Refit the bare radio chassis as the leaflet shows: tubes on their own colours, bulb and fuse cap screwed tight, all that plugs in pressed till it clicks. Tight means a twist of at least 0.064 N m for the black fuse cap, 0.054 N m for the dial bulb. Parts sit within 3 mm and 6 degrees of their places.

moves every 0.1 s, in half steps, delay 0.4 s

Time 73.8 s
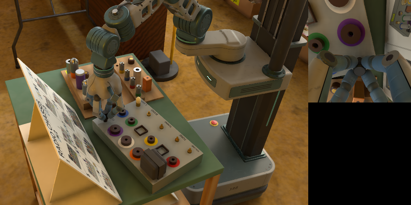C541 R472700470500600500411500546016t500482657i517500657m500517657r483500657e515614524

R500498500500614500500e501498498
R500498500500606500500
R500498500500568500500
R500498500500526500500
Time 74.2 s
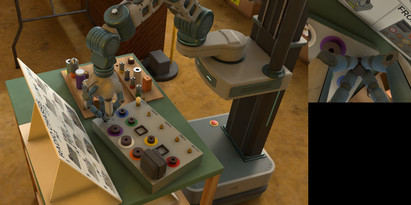C541 R472700470500600500475500597016t500482657i517500657m500517657r483500657e516612522

hold
hold
hold
hold
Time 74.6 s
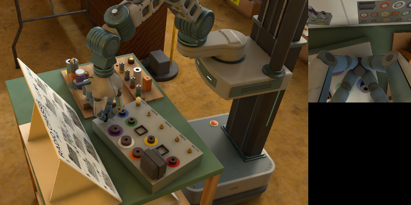C541 R472700470500600500536500593016t500482657i517500657m500517657r483500657e516611522

hold
R499496502
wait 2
R500496500500502500500t500505498i493500497m500492496r508500496
Rt500501500i501500500m500501500r501500500
Rt500498500i502500500m500502500r498500500
R500498500500492500500t500496500i504500500m500504500r496500500
R499498502500452500500t500494499i506500499m500505499r494500499
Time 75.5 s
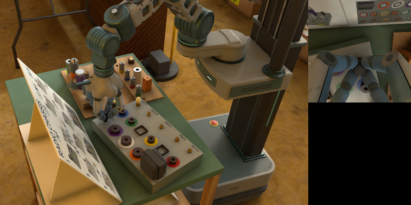C541 R472700470500600500536500593016t500482657i517500657m500517657r482500657e517611522

R499500502500410500500i505500500m500505500
R500500500500390500500t500497500
R500502500500386500500
R502502501500386500500
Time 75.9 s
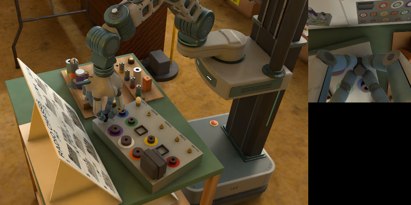C541 R472699470500600500534500594021t500480658i520500657m500520657r480500658e516611522

R499500502500386500500
R500500500500386500500
R500500500500386500500e496512507
R500500500500386500500
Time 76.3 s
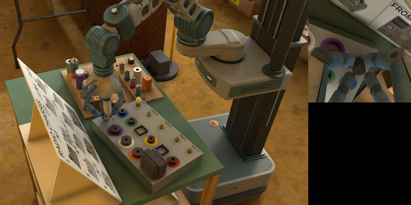C541 R472699470500600500463500593031t500475657i525500657m500525657r475500657e516612523

R500500500500386500500
R501500498500386500500
R500500500500386500500
R499500502500386500500
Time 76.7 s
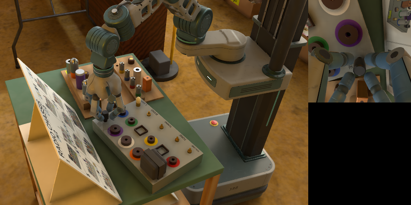C541 R472699470500600500406500535031t500475657i525500657m500525657r475500657e515614524

R500500500500386500500
R500500500500386500500
R500500500500386500500e496512507
R500500500500386500500
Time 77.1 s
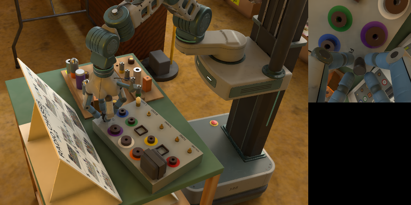C541 R472699470500600500411500454031t500475657i525500657m500525657r475500657e515615525

R500500500500386500500
R502500501500386500500
R502498501500386500500
R499498502499386502500
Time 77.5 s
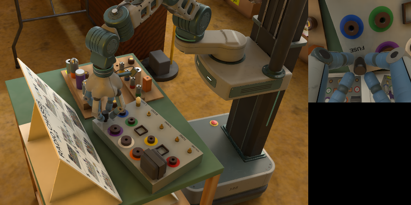C541 R472699470500600500475500403031t500475657i525500657m500525657r475500657e514617526

R500500500499386502500
R500500500500386500500
R500500500500392500500e497512503
R500500500500432500500
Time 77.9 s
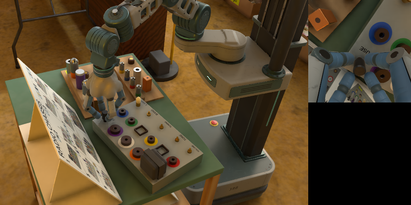C541 R472699470501600500555500416031t500475657i525500657m500525657r475500657e514618526

R500500500500474500500
hold
hold
hold
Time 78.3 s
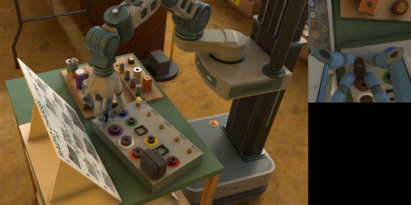C541 R472699470500600500599500483031t500475657i525500657m500525657r475500657e513619527

hold
hold
R500502500
hold
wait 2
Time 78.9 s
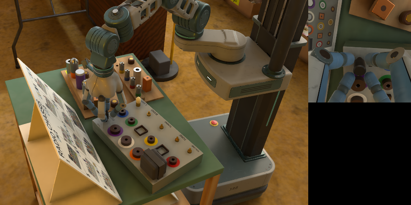C541 R472699470500600500600500494031t500475657i525500657m500525657r475500657e513620527

Rt500505500i495500500m500495500r504500500
R500500500500502500500
Rt500505500i495500500m500495500r504500500
R500498500500500500500t500505500i495500500m500495500r504500500
Rt500505500i495500500m500495500r504500500
R500500500500508500500t500501500i495500500m500499500r504500500
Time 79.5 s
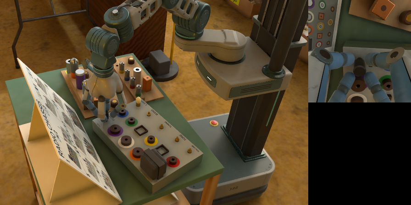C541 R472700470500600500600500494029t500476657i524500657m500524657r476500657e513620527

R500500500500546500500t500503498i496500498m500495498r503500499
R502500501500588500500t500508496i488500494m500487494r510500495
R500500500500608500500t500513493i481500489m500480489r518500490
R500500500500614500500t500515493i479500488m500478488r520500489
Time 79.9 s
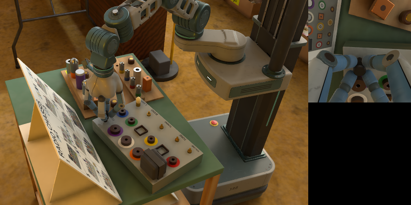C541 R472700470500600500600500494019t500482658i519500658m500519658r480500657e513620527

R500500500500614500500t500514493
R500498500500614500500m500479488e500498500
R500498500500614500500
R500498500500614500500
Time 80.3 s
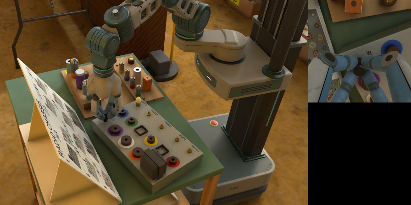C541 R472700470500600500583500444016t500483657i517500657m500518658r482500657e514618527

R500498500500616500500
R500498500500616500500
R500498500500614500500
R500498500500614500500
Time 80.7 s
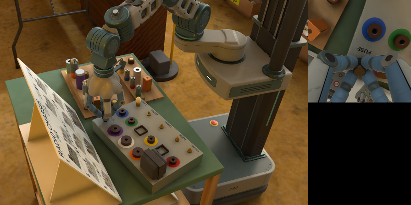C541 R472700470500600500515500401016t500483657i517500657m500518658r482500657e514617526

R499498502498614499500
R499498502498614499500e499498502
R499498502500614500500
R499498502500614500500
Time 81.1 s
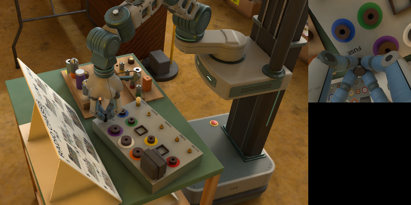C541 R472700470500600500436500423016t500483657i517500657m500518657r482500657e515616525

R499498502500614500500
R499498502500616500500
R499498502500616500500
R501498503500616500500
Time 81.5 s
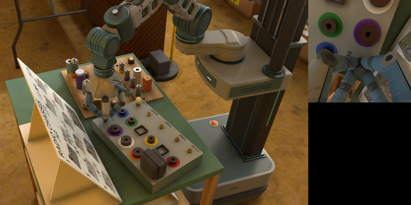C541 R472700470500600500400500496016t500483657i517500657m500518657r482500657e515615524

R499498502500616500500
R501498503500616500500e500498500
R502498501500616500500
R501498503500610500500
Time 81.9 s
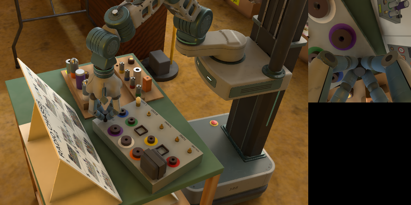C541 R472700469500600500430500571015t500484657i517500657m500518658r482500657e516613523

R501498503500572500500
hold
hold
R502498501500502500500
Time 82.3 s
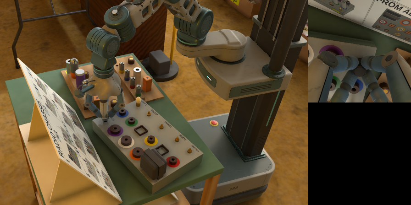C541 R472700470500600500505500600015t500483657i517500657m500518657r482500657e516612522

hold
hold
Rt500509495i485500491m500483491r515500492
R501498503500502500500t500503499i495500498m500494498r505500498
Rt500499500i501500500m500501500r499500500
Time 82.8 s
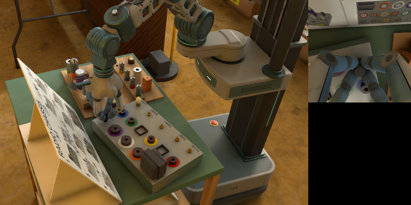C541 R472700470500600500535500594016t500483657i517500657m500518657r482500657e516612522

R500494500t500497500i503500500m500503500r497500500
R500478500t500496500i504500500m500505500r495500500
R500454500501500498500t500487499i513500499m500513499r486500499
R500428500t500488500m500511500r489500500
R500410500t500493500i508500500r493500500
R499398502
R496392505
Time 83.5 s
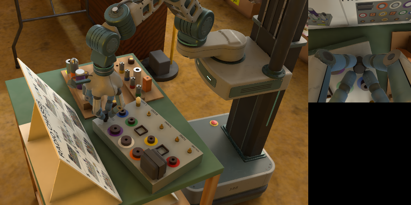C541 R472697470500600500536500593025t500478657i521500658m500522658r478500657e517611522

R487400521500496500500
R478416541500490500500
R472448552501470498500e495490515
R470476551501450498500e498492512
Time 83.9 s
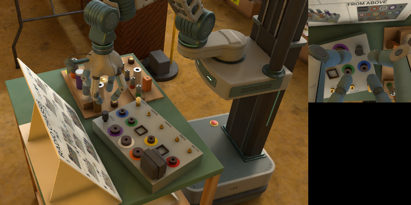C541 R472677470500600500536500593044t500469657i531500657m500531658r469500657e519608524

R473494550501432498500e494498517
R471498554500420500500e483502526
R471500556500410500500e478502528
R471502554500404500500e481502525
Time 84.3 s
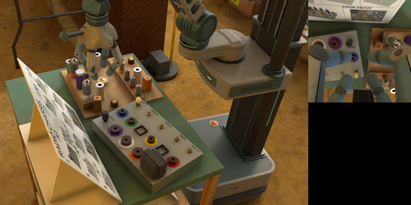C541 R467662478500600500522500598044t500469657i532500657m500532658r468500657e519605527

R473502554500398500500e486500523
R473502554500394500500e488500523
R471502554501390498500e490500524
R471502554501388498500e490498524
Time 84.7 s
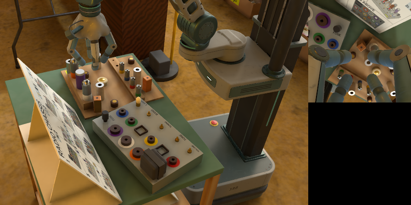C541 R461662489500600500462500592044t500469657i532500657m500532658r468500657e516605531

R472500552500388500500e490500524
R469498553499390502500e490502524
R469498553500392500500e490502522
R471500554500396500500e491500520
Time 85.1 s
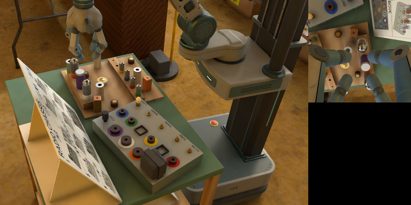C541 R455662501501600500407501538044t500469657i532500657m500532658r468500657e513605537

R472498552500402500500e492502518
R470498551502410501500e490504518
R468498550502420501500e487506519
R469502549500430500500e478510526
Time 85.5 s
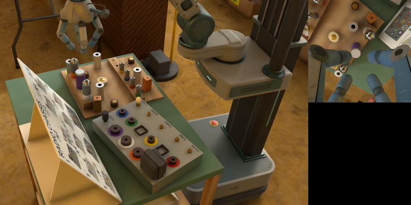C541 R449662512501600500408500460044t500469657i532500657m500532658r468500657e512605542

R471516543499452502500e454524556
R473534542499472502500e437538574
R478554539500486500500e441554575
R490576524498494499500
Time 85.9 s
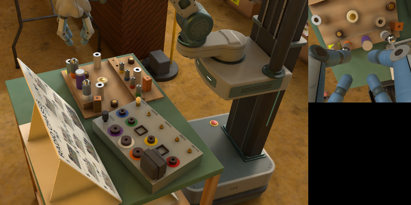C541 R443663523501600500449500414044t500469657i532500657m500532658r468500657e510605546

R498584512
R500574506
R503550499
R503524497
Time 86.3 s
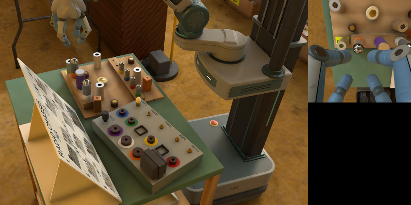C541 R437671531500600501468501405044t500469657i532500657m500532658r468500657e499613559

hold
hold
R500516500
R498530499500498500500
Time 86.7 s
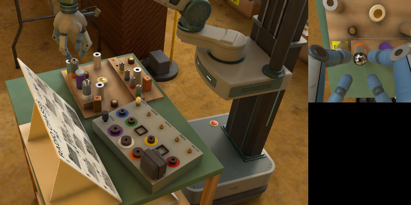C541 R437684532500600500468500405044t500469657i532500657m500532658r468500657e492627566

R498536499
R499532497
R501528498
R500524500
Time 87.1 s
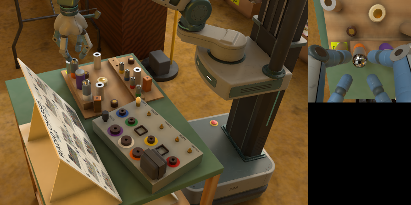C541 R437687532500600500468500405044t500469657i532500657m500532658r468500657e492629567

R499520502
R500516500
hold
hold
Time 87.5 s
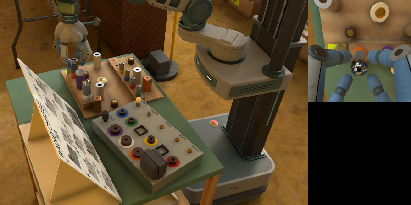C541 R437693532500600500468500405044t500469657i532500657m500532658r468500657e491636567

hold
Rt500504500i495500500m500494500r504500500
hold
Rt500504500i495500500m500494500
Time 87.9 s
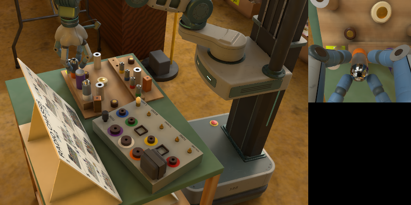C541 R437696532500600500468500405044t500469657i532500657m500532658r468500657e490639568

Rt500504500i495500500m500494500r504500500
Rt500504500i495500500m500494500r504500500
Rt500504500i495500500m500494500r504500500
Rt500505500i495500500m500497500r504500501
R500496500t500499500i499500500m500500499r504500500
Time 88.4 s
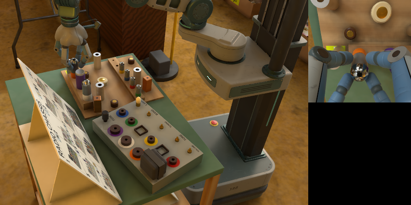C541 R437696532500600500468500405035t500473657i527500657m500526658r472500657e490639568

R502480501t500501500i498500499m500497499r501500500
R503456499t500508496i488500494m500486494r509500495
R504430493t500515493i478500489m500477489r518500490
R510410484502498501500r518500491
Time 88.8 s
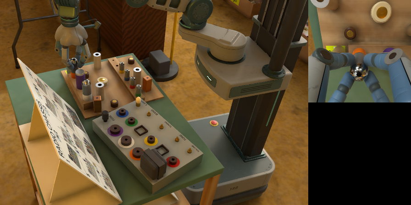C541 R437696532500600500468500405027t500476658i523500658m500522659r476500657e490639568

R516402472502496501500i480500490
R527404458500496500500
R540420439500496500500i479500490m500478489r518500491
R549438424502496501500t500515493i477500488m500475487r521500489
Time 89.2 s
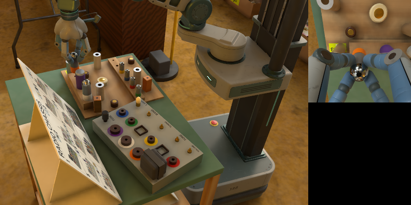C541 R438687531500600500468500405024t500477657i521500657m500521658r478500657e492631567

R555462413502496501500t500517492i474500486m500473485r523500488
R559482408502496501500t500515493i476500487m500475486r521500489
R559494406500494500500t500512494i481500490m500480489r517500491
R560500404500494500500t500514494i478500489m500477488r520500490
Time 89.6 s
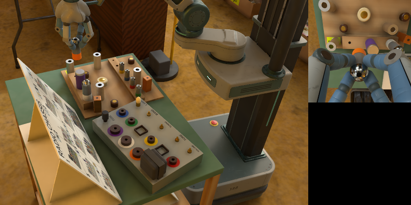C541 R443668523500600499471499404024t500478657i521500657m500521658r478500657e502611557

R562502403500494500500t500513494i480500490m500479489r517500491
R561500407500494500500i479500489m500478488r518500491
R561500407i481500490m500479489r517500491
R562500405500496500500
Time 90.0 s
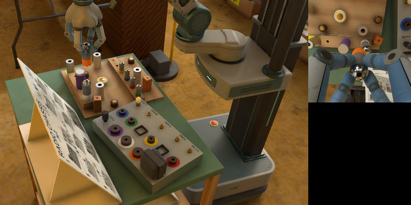C541 R455663504500600500474500403024t500478657i521500657m500520658r478500657e509607546

R562502405498494499500
R562500405498494499500
R562498405500494500500
R560500404500494500500i479500489m500478488r518500491
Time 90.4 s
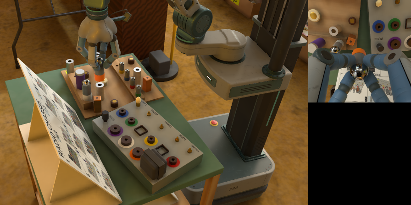C541 R468663484500600500478500403024t500478657i521500657m500520658r478500657e514607535

R559504406500494500500i480500490m500479490r517500492
R559510408i479500489m500478489r518500491
R554528410500496500500t500515493i477500487m500476486r521500489e511536436
R546550421500494500500t500514494i479500489m500478488r519500491e485554451
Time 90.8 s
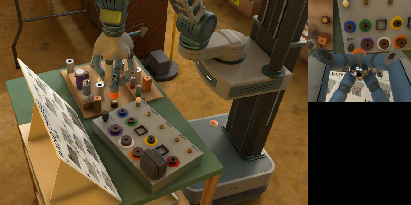C541 R481663464500600500482500402024t500478657i521500657m500520658r478500657e522607521

R532570443t500513494r518500491e465572471
R523580463498496499500t500515493i477500488m500476487r521500489
R514572484t500517492i474500486m500473485r523500488
R506556494498498499500t500518491i473500484m500472483r525500486
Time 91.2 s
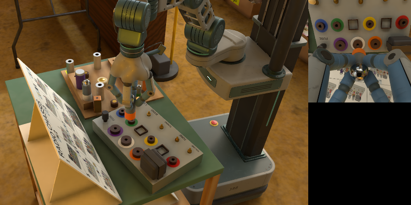C541 R494667444500600501485501401024t500478657i521500657m500520658r478500657e529610506

R500530500t500515493i476500487m501475486r521500489
Rt500512494i481499490m501480489r517499491
hold
hold
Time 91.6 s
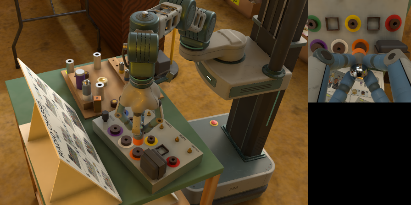C541 R499682435500600501488501401024t500478657i521500657m500520658r478500657e523625501

R498502499498500499500t500512495r517499492
R499504497
R498510499
R500514500
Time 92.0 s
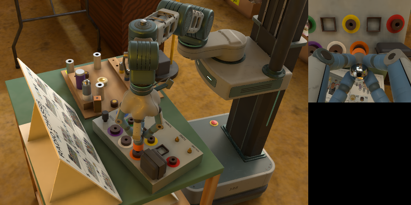C541 R500686435500600500488500401024t500478657i521500657m500520658r478500657e521629501

R500514500
R500514500
R500512500
R499510502
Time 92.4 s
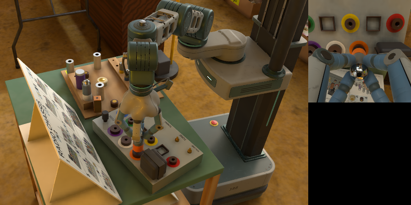C541 R499687435500600500489500401024t500477657i521500657m500520658r478500657e521630501

R500512500
R500518500t500514494i478499489m501477488r520499490
R500522500t500516493i476499487m501475486r522499488
R498526499t500518491i473499484m501472484r525499486
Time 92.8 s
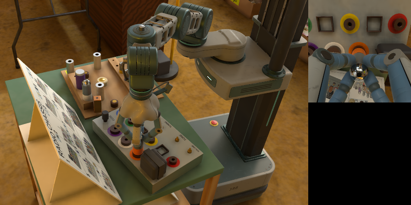C541 R499690435500600500489500401024t500477657i521500657m500520658r478500657e520633502

R499528497
Ri473500485
R499528497
hold
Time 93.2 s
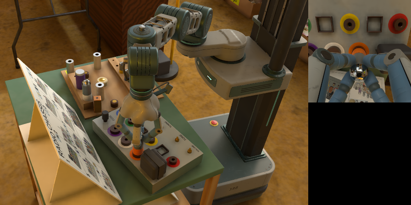C541 R499690435500600499488499401024t500478657i521500657m500520658r478500656e520634502

R499520497
R499512497
R499504497
R498498499
R500496500
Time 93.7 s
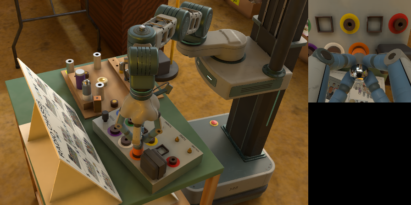C541 R499690435500600499488498401023t500478656i521500657m500520657r479500656e520635502

hold
hold
Rt500513494i479500489m500478489r519500491
Rt500505498i493500497m500492497r507500497
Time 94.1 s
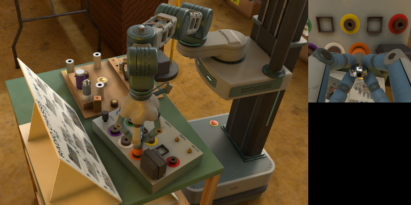C541 R499690435500600500489500401023t500478657i521500657m500520658r478500656e520633502

Rt500499500i501500500m500501500r499500500
R498494499t500497500i503500500m500503500r497500500
R500480500t500496500i505500500m500505500r495500500
R499462504t500492500i509500499m500511499r492500500
R488446517m500508499r494500500
R473440535500502500500t500497500i504500500
R459452560500504500500
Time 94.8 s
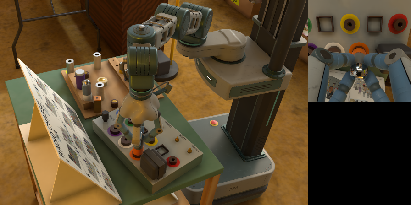C541 R499689435500600499489499401028t500475657i524500658m500522658r476500657e520633502

R446468577502506501500
R439484585502508501500
R439494585500508500500
R440498585500508500500
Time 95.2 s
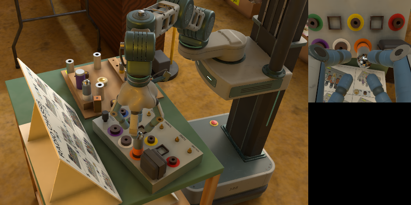C541 R497679438500600499488499401044t500468657i532500657m500531657r469500657e522622504

R439500587501508498500
R440502585501506498500
R440502585500508500500
R439502587500508500500
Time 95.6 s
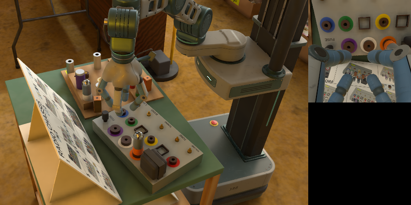C541 R485675455500600499483499401044t500468657i531500657m500531657r469500657e516619518

R439502587501508498500
R439506585501508498500
R443514582502508501500
R448526573502506501500
